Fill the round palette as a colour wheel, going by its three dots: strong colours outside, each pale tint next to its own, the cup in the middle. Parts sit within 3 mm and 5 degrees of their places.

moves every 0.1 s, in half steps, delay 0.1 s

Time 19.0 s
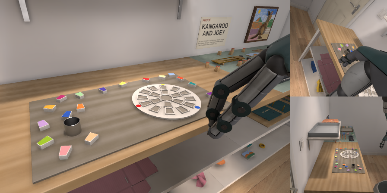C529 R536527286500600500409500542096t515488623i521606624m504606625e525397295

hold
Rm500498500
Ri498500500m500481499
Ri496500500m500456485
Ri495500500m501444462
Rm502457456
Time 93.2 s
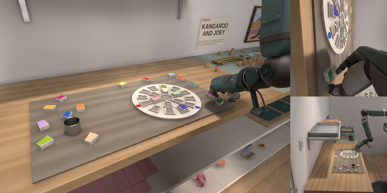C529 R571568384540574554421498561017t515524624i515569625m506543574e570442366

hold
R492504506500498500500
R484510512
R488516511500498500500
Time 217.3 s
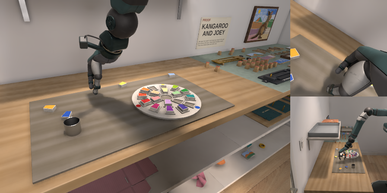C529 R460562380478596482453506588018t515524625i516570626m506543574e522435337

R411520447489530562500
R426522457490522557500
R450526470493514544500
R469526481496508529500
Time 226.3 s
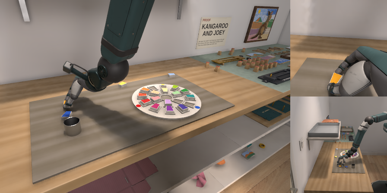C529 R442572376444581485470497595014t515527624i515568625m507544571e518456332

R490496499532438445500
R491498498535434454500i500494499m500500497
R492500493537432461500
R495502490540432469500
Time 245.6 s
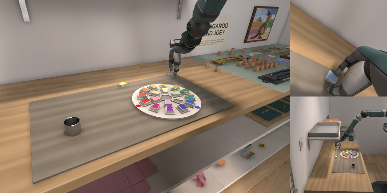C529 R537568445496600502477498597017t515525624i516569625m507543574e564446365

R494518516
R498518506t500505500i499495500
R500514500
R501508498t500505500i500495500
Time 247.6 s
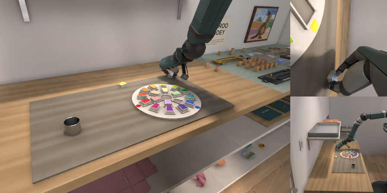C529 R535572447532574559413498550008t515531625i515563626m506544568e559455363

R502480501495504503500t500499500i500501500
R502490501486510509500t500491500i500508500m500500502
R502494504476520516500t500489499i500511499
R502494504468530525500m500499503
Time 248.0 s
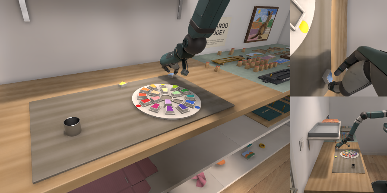C529 R536569447532577555415497553011t515528625i515565626m507544570e559451363

R503492505461544535500m499500502
R506492505459556541500t500499500i500501500m499500503
R506492505462564547500
R506494502468570549500
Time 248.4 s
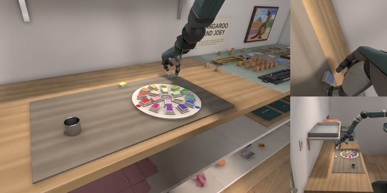C529 R536569447523594524436496576024t515519624i515574625m506543573e561448364

R508496499477572551500
R511498496485574553500
R511500494493572557500
R511500494499570560500
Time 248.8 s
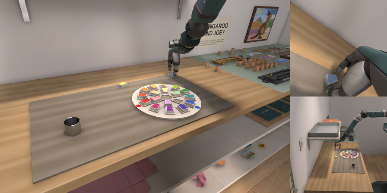C529 R536568446492600502483497598024t515520624i515574625m506543574e564447365

R511502491507566562500
R510504488514558563500
R508506488520546557500
R506508490519534548500
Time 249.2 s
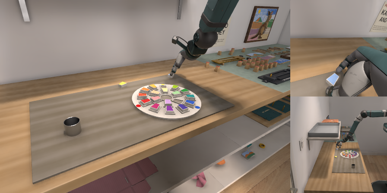C529 R537568444454587518531497595024t515520624i515574625m506543574e566448365

R505506494515522534500
R503506497512514523500
R501502498
R501502498502502504500
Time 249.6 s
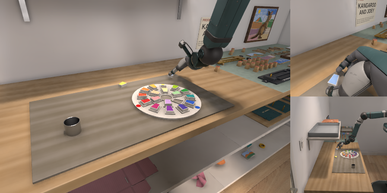C529 R537568444438569537549497587024t515520624i515574625m506543574e566454365

hold
R500500500
R499500502
R497504513
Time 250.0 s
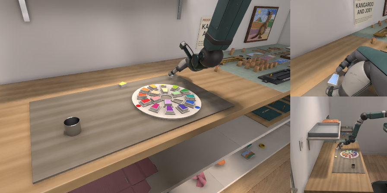C529 R538568444437567538550498587024t515520624i515574625m506543574e566455365

R494510522502500501500
R496516517
R499518507t500505500i500495500
R502514501
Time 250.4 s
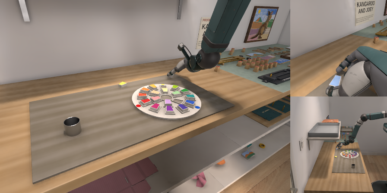C529 R536571447436567539550497586024t515520624i515574625m506543574e566458365

R501508498t500505500
R501504498t500504500i499495500
Rt500504500
R500502500t500504500i500495500
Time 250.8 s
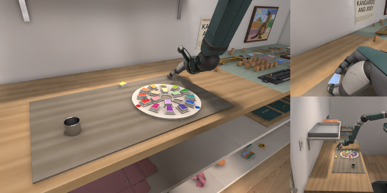C529 R537572447436567539550497586016t515525624i515569626m506543574e566461365

R500502500498498499500t500501499i500497499
R499500502493492486500t500504499i501494499m500500498
R497496503485484471500m500500497
R493494508480468450500t500506499
R492494509477450435500m500500497
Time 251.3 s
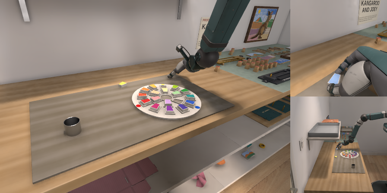C529 R537572447441574532545497589014t515526624i515567625m506543572e566458365

R489494509482438429500m500500497
R489494506490430433500m500500497
R490498502500426436500
R490500499507424440500m500501498
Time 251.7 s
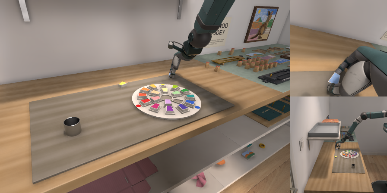C529 R536572447476597504503496600014t515526624i515567626m506544569e565453365

R490502496514424444500
R490502494523424446500
R492504491533428449500
R495504490539434452500
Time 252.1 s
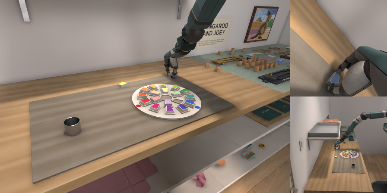C529 R535573447515598512449497586014t515526624i515567626m506544567e562453364

R497504492534450464500
R497502495527468475500
R500488497513484488500
R501472496
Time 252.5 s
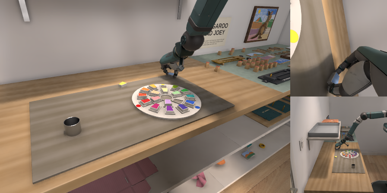C529 R535572447530585543421497561014t515526624i515567626m506545567e560453363

R499462486
R498464466494500500500
R497468434489498498500
R495474403481496497500
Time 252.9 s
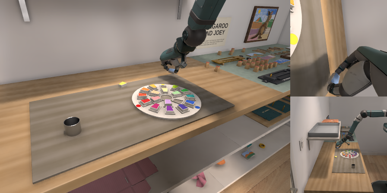C529 R535566443530584545419498558014t515526624i515567626m506545567e559444363

R494480378479496497500
R494484367476496497500
R492490360474496496500
R493496362476494495500
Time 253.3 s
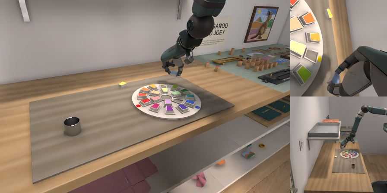C529 R534562419531589534417508556014t515526624i515567626m506545567e555428360

R494504370478494494500
R493510383480494496500
R493518414484496497500
R495524445490498496500
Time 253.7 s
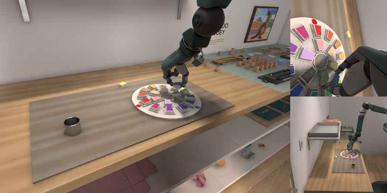C529 R533562392533592522415518550014t515526624i515567626m506545567e549420354

R497518473
R498508490497500500500
Rt502505499m500500499
hold
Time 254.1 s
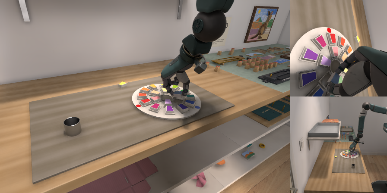C529 R532565385534592518415522548014t515526624i515567626m506545567e547422353

R499500502498500499500
R497506503493502496500
R496512505488504495500
R497516503
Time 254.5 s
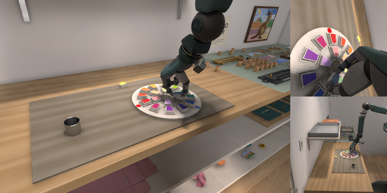C529 R532566385535593516415523548014t516526624i515567626m506545566e546422353

R499514502496502499500
R500512500
R500508500500500500500t500504499i500496499
Rt500501500i500499500
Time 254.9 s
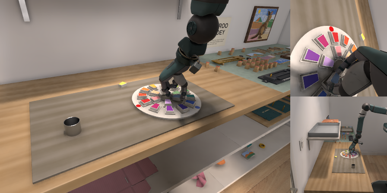C529 R531569385536593511417527548015t516526624i515567626m506545566e546425354

Rt500499500i500501500
Rt500497500i500504500
hold
Ri500504500
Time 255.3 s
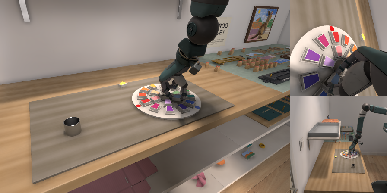C529 R531569385536593511416527548017t516524624i515568626m506544566e546425354

hold
hold
hold
Ri501501500
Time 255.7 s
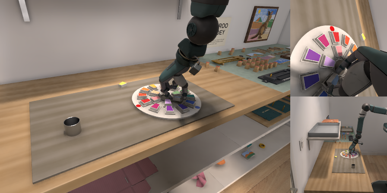C529 R531569385536593511416527548020t516523624i515571625m506544566e546425354

hold
hold
hold
Ri500501501
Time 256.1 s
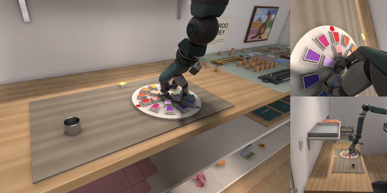C529 R531569385536593511416527548020t516522624i516572625m506544566e546425354

R500498500
R500496500
R500494500
Ri499500499m500499503
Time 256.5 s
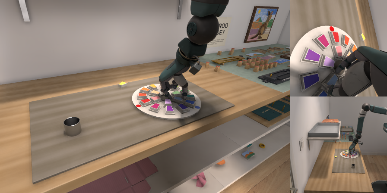C529 R531569385536593511416527548021t516522624i516573626m506544566e546425354

Ri499499499m500499505
Rm500500506
Rm500500505
Rm500500502
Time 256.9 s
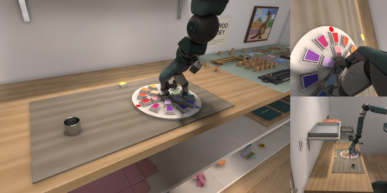C529 R531568385536593511416527548020t516522624i515572625m506543570e546424354

R500492500m500500502
R499482502m500500502
R489474506502500501500t500504499i501495499m500500501
R474472517505500504500t499502500i500497500m500500501
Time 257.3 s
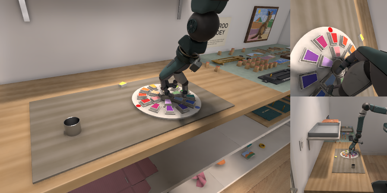C529 R531566385536593511416527548020t516522624i515572625m506543573e546423354

R448476532506500508500t500503500i501497500m500500499
R422484547508500509500t500503500i500497500m500500497
R405492558509502514500t500501500i500498500m500501500
R397498564510504516500t500499500i499501500m500500502
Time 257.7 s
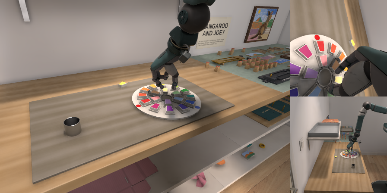C529 R521562392532594515415521549015t515526624i516569625m506543573e544421351

R393502566510504519500m500500502
R394506564508504518500m500500501
R401512559508506518500
R412518553507506517500
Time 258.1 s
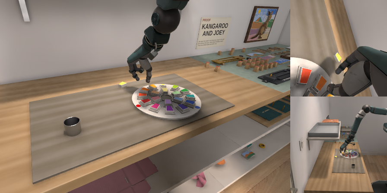C529 R499562406521596520415508552016t515525624i515569625m506543574e538430350

R433526540505504512500
R458528524503502508500
R479520509503502505500
hold
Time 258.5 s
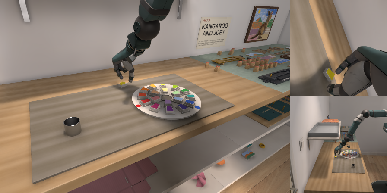C529 R485567415514596522417499555017t515525624i515570625m506543574e535443350

hold
R500500500
R499502502500500500500
R491504508
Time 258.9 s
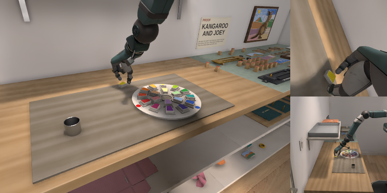C529 R484568415512597523417497555017t515525624i515570625m506543574e534444350

R484508510500498500500
R488516508
R495518503t500504500i500495500
R500516500
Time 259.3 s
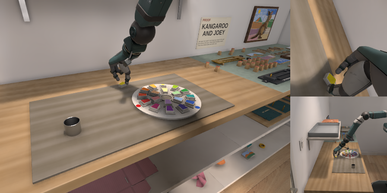C529 R482570416512596523416498555017t515525624i515570625m506543574e534448350

R500508500i500495500
R500504500t500503500i500495500
Rt500503500i501495500
Rt500503500i501495500
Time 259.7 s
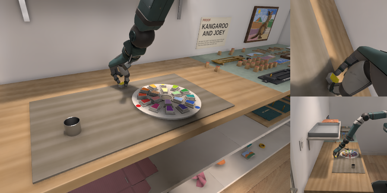C529 R481572416512596523416497555010t515529624i515564625m506543574e534450350

R501500498501498498500t500501500i500499500
R500502497511486494500t500502500i500496499m500500499
R500504494523472488500t500504499i500495498m500500497
R501504493536460483500t500506499i501493498
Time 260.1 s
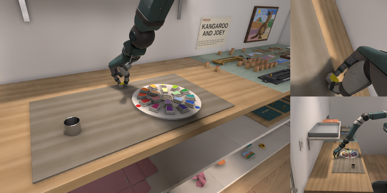C529 R481572416513596527414497551008t515530624i516562626m506544574e534450349

R502506491544456483500i501494499m500500497
R502506491547460485500i501495499m500500497
R501506493543468490500t500504499i500496499m500500498
R501504496527482494500t500501499i500499499m500500501
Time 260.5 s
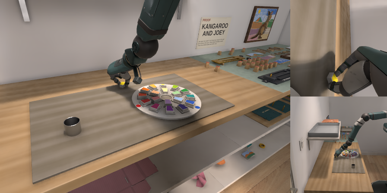C529 R482572416512582557403497524007t515530624i516561626m506544570e532451348

R501500498t500499500i500501500
R500488500t500497500i500503500
R500478500t500499500i500501500
R499480502493504502500t501497500i500502500
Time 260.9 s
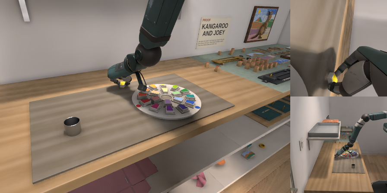C529 R482572416509574567401497516009t515529624i516562626m506544571e532452348

R500488503485510502500t501491500i500511500m500500501
R500494506472520508500t500492500m500500502
R500494506461530511500
R500492506450544518500m500500502
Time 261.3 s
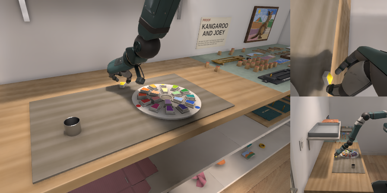C529 R482569416511581558403497523020t515522624i516570626m506544572e532448348

R502492507448556524500
R505492507450564530500
R506494505454570534500
R509496502459572541500
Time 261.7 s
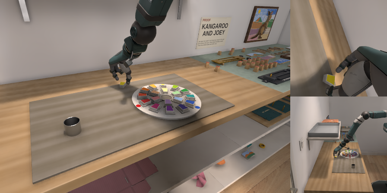C529 R482568416511597521419496558024t515520624i516574625m506544574e534446350

R510500501466572545500
R511500499472572550500
R513502498477570554500
R515504495484564561500
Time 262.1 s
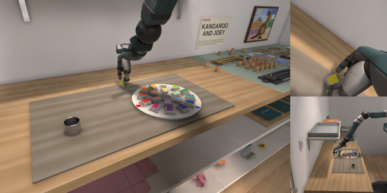C529 R483568415482598496461496592024t515520624i516574625m506544574e536445351

R515506492490558563500
R512506492496548560500
R510506495499536552500
R507506495503522540500
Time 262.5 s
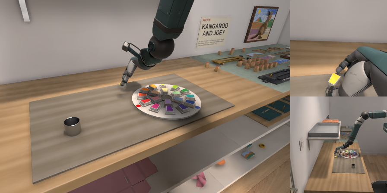C529 R484568414442581504503497600024t515520624i516574625m506544574e538448352

R505504497505512525500
R503502497502506513500
hold
hold
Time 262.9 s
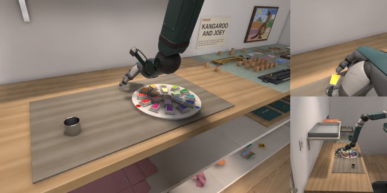C529 R484568413427567513515497599024t515520624i516574625m506544574e538453352

hold
R492504512498496493500
R487508521499494489500
R490514518499496492500
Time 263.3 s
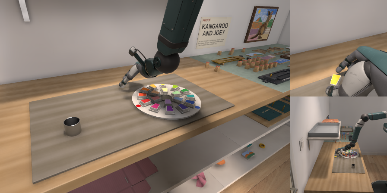C529 R483569415429569512514497599024t515520624i516574625m506544574e538454352

R498518506t500506500i500495500
R502514501
R502508501i499495500
R500504500t500504500i499495500
